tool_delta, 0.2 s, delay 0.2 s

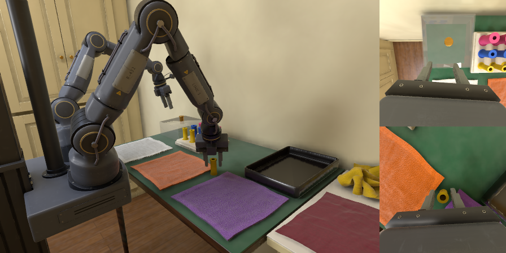R 63 368 804, 5 94 34, 99 0 -14, 39. L -138 234 1311, 22 97 14, 54 0 -84, 53. Base. Camera 412, -2 27 96, 100 7 0

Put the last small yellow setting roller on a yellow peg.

R500500500500500500495 L500500500 B500500500
